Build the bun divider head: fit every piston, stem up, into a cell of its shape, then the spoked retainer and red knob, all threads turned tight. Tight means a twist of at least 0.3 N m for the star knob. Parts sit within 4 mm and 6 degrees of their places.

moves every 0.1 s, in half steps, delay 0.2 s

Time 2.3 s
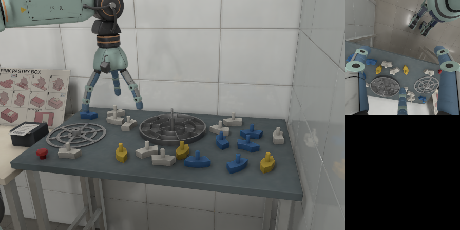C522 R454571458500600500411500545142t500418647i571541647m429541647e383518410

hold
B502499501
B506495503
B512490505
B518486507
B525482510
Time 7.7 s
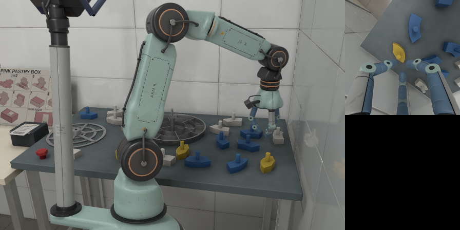C522 R572616494500600501500499600020t500478645i514508644m486508644e494523475

R508552493
R501532498
R500516500
R500506500
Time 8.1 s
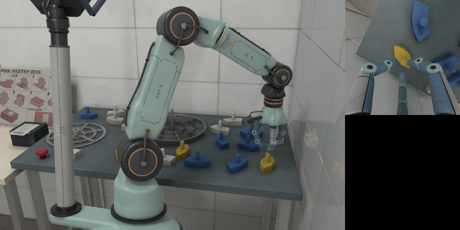C522 R574628493500600501507499600030t500477647i520511647m480512646e499525476

R500502500
hold
hold
R504516505t500505500i496498500m504498500
R507532508
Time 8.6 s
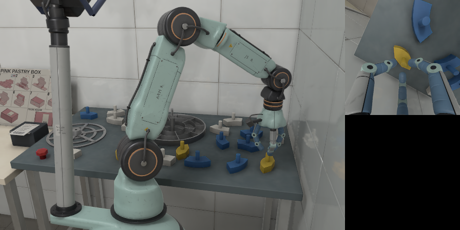C522 R574628493500600501507499600030t500477647i520511647m480512647e500526476

R504536507t500505500i496497500m504497500
R501530502t500505500i496497500m504497500
R500516500t500505500i496497500m504497500
R500506500t500505500i495498500m505498500
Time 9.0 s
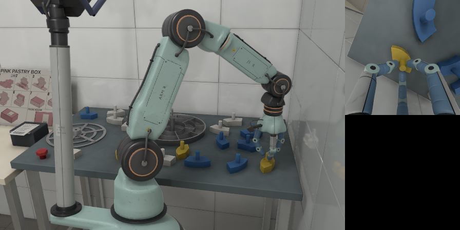C522 R575635494500600501507499600019t500483647i515509647m484509647e503527477

Rt500505500i495498500m505498500
Rt500499500i500500499m505497500
Rt500503498i495497497m504497497
Rt500509495i489493493m510494493
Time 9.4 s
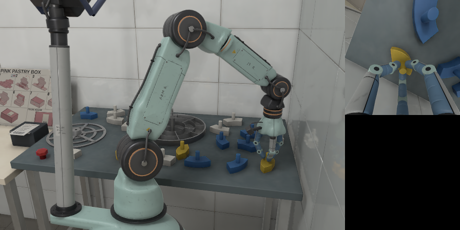C522 R575636494500600501507499600012t500486647i513508647m488507648e504528478

R500498500t500511495i487493493m511494493
R498486501
R495470506500502500500t500509496m510494494
R483450520500510500500i488493494
R469436536500518500500
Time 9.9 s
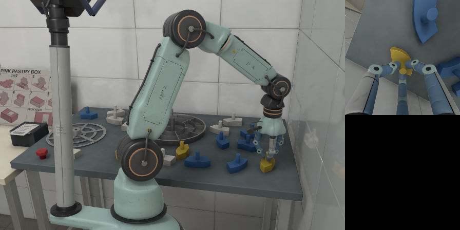C522 R575634494500600501507499600010t500488646i512507646m489507646e502527477

R459448545500528500500
R458466548500536500500t500510495i487492492m512493493
R458480548500538500500t500511494i485491491m513492492
R456486548500540500500t500513494i484490490m515491491
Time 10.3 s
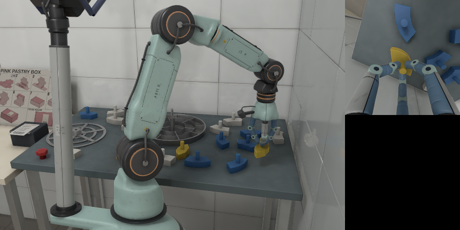C522 R568623502501600501523499597010t500488646i512507646m489506646e493524477

R456492548501540502500
R458494548501538502500
R458496548501538502500t500512493
R458494548502538499500
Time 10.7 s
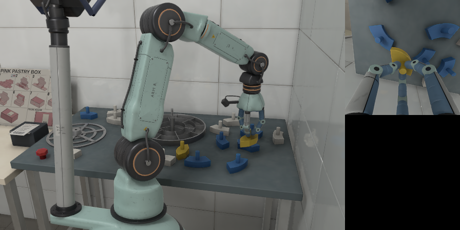C522 R558620513501600500551500586009t500488646i512507646m489506646e487522477

R456494548502540499500
R456494548500540500500
R458496548501540502500
R458496550502540501500
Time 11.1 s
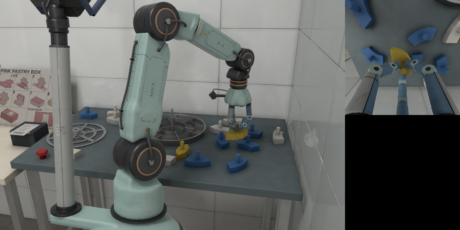C522 R549619523501600500574499568009t500488646i512507646m489506646e484522477

R458494548502538499500
R456494548502538499500
R456494548501540502500
R456494548501540502500
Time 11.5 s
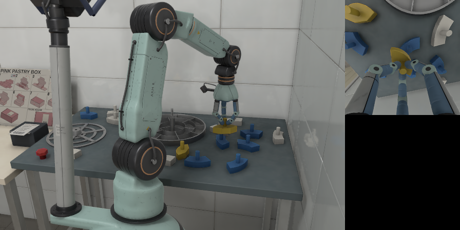C522 R540618533501600500590499544009t500488646i512507646m489506646e482522478

R456496548502540499500
R458496548502538499500
R458494548501538502500
R458494548501540502500t500510495i487491492m513493492
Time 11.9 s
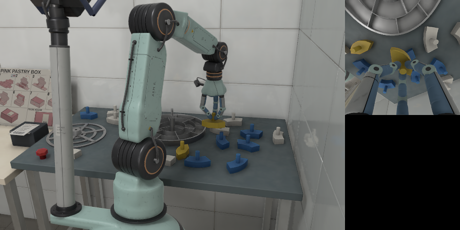C522 R530617544501600500599499515009t500488646i512507646m489506646e481522480

R458496548502540499500t500511494i485490491m514492491
R456496548502540499500t500510495i486491492m513493492
R456494548502538501500t500512494i485490491m514492492
R456496548501538502500t500508496i489492494m510494495
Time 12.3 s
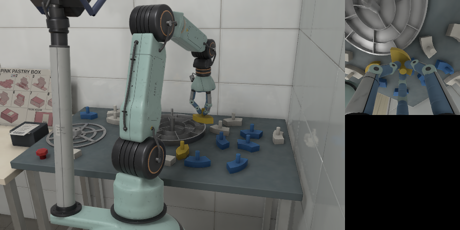C522 R521616554501600500599499486009t500488646i512507646m489506646e481524483

R458498548500538500500
R456502548502540499500m510494494
R454510549502540501500
R452518551502538501500t500510496i487492493m511494494
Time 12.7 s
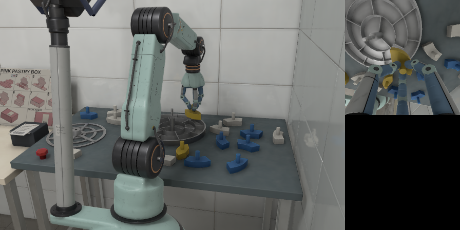C522 R511615565501600500591499458010t500487646i512506647m489506646e481526489

R459538545500528500500t500509496i488493493m510494494
R465552537500518500500
R480548523
R494532508t501510495i487492493
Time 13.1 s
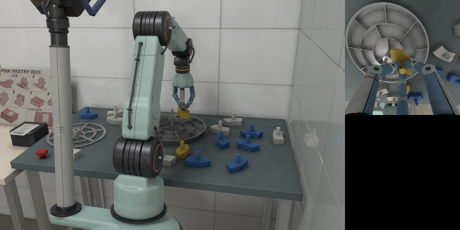C522 R502621575501600500578499437010t500487647i512506647m489506646e481530497

R500520500t501509495i488493493
R500510500
hold
R500502500
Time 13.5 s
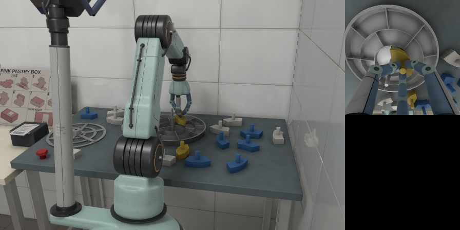C522 R500628577501600500577500436010t500487646i512506646m489506646e481531499

hold
hold
hold
R495498497502506499500
R492498494504510499500
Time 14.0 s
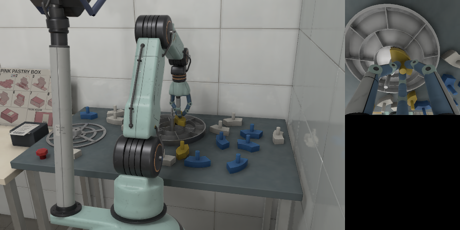C522 R500628577501600500577500436010t500487646i512506646m489506646e481531499

R494506495
R498516499
R500522500
R500522500
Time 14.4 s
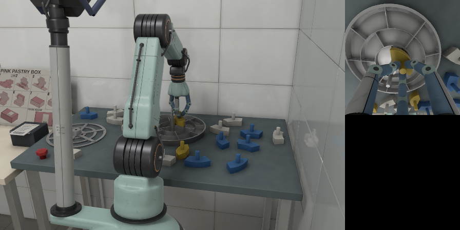C522 R499629576501600502574501433010t500487646i512506646m489506646e481531498

R500518500
R500514500
R500508500
hold
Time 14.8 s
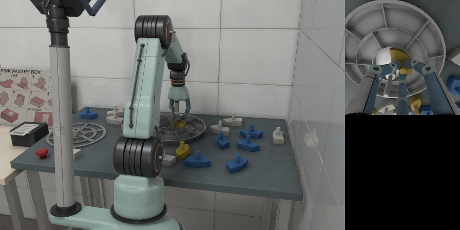C522 R499633576501600502574501433010t500487646i512506646m489506646e481532500

hold
R500502500t501507497i491494495m507495496
Rt500502499i497498499m502498499
Rt500499500i501501500m499501500
R500496500t500497500i503502500m498502500
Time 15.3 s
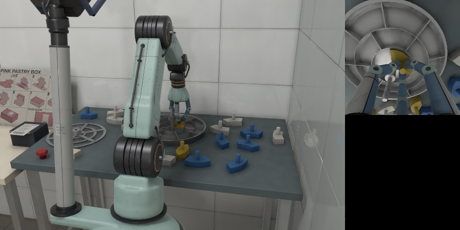C522 R499634576501600502574500433010t500487646i512506646m489506646e481532500

R502486499t500495500i504502500m496503500
R506474498t500491500i508504500m492505500
R521456494498496501500i506504500m493504500
R541444490498492501500i503503500
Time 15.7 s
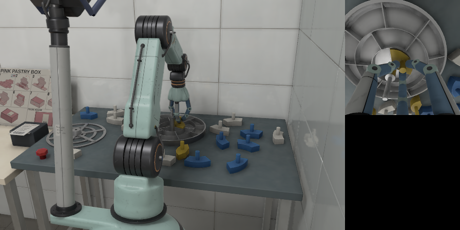C522 R499632576501600502574501433018t500483647i516508647m486508646e481531499

R566454485500488500500t500499500
R586468481500484500500
R596484478498482501500
R600496477498482501500
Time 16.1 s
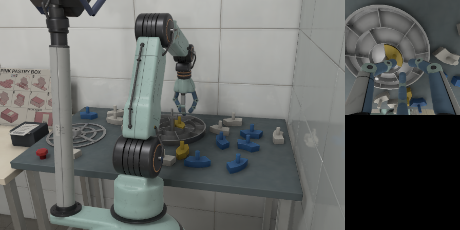C522 R510622573501600502578501438030t500477647i520512647m480512646e484530496

R598508478498482501500
R596514478498482501500
R578520481498486501500
R562524484499490498500
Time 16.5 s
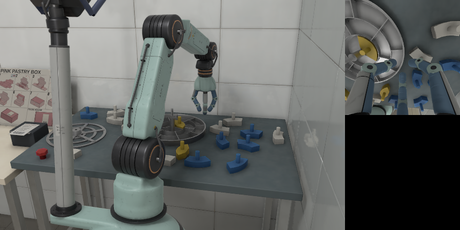C522 R531622569499600501586501449031t500477647i520512647m480512646e492532498

R539524491
R515522496
R504516499
R500508500500500500500
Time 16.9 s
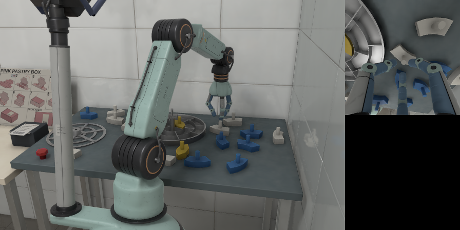C522 R543627566500600500589501455031t500477647i520512647m480512646e496535500

R500502500
hold
hold
R500514500t500505500i495497500m504498500
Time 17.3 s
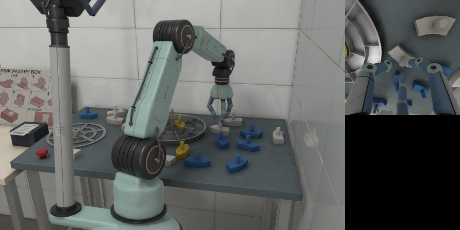C522 R543629566500600500589501455031t500477647i520512647m480512646e496535500

R498528501
R498532501t500505500i495497500m504497500
R499528498t500505500i495497500m504497500
R500518500t500505500i495497500m504497500
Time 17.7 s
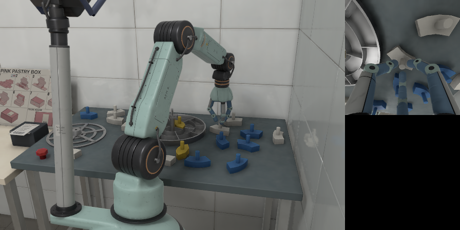C522 R543633566500600500589501455021t500482647i516509647m483510646e497536501

R500506500t500505500i495497500m504498500
Rt500505500i495497500m504498500
Rt500500499i499499499m504498500
Rt500504498i495496497m504498498
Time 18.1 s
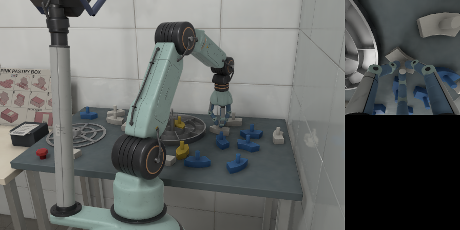C522 R543635566500600500589500455012t500487647i512507648m487507647e497537502

Rt500509496i488493493m510494494
R500498500t500511495i486492492m511494493
R500488500
R498474499500498500500
R488460495500488500500
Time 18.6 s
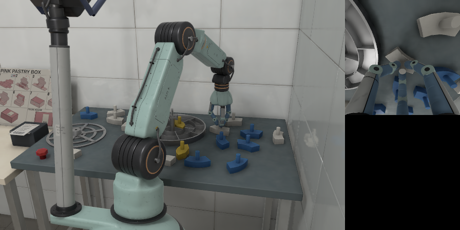C522 R543635566500600500589501455010t500487647i511507647m488507646e497536501

R481454491500478500500
R473458487500470500500t500510495i486491492m512493493
R470468484500466500500t500512494i485490490m514492492
R468478482498464501500t500513493i483489489m515491490
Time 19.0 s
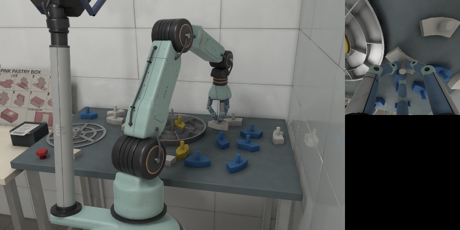C522 R540627564500600501594500465010t500487647i511507647m488507646e493532497

R466484483498464501500
R463488482500464500500
R461490480500464500500m515491491
R461492480501464502500
